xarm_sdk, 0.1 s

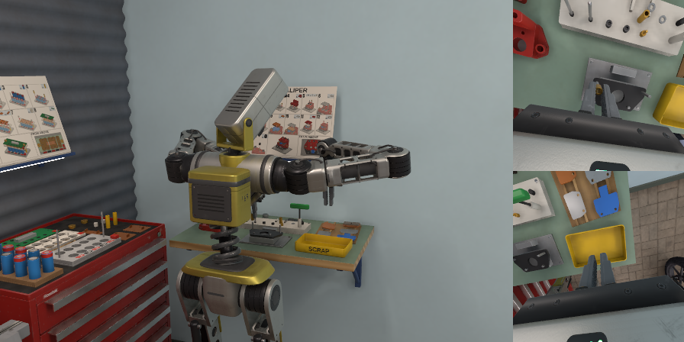R 322 -237 181, 14 1 -99, 4 -100 0, 9. L 320 71 100, 26 1 -97, 4 -100 0, 12. Base. Camera -1371 -723 651, 89 41 -20, 41 -91 -1
right.set_servo_cartesian([322.0, -237.1, 181.4, -179.9, -7.9, 2.5])
right.set_gripper_position(66)
left.set_servo_cartesian([319.6, 71.4, 99.8, 179.7, -15.0, 2.5])
left.set_gripper_position(91)
base.move(0.0, 0.0, 0.0)

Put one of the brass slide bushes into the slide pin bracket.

right.set_servo_cartesian([322.0, -237.1, 181.4, -179.8, -7.9, 2.4])
right.set_gripper_position(72)
left.set_servo_cartesian([319.6, 71.3, 97.8, 179.8, -15.0, 2.5])
left.set_gripper_position(3)
base.move(-0.1, 0.0, 0.0)
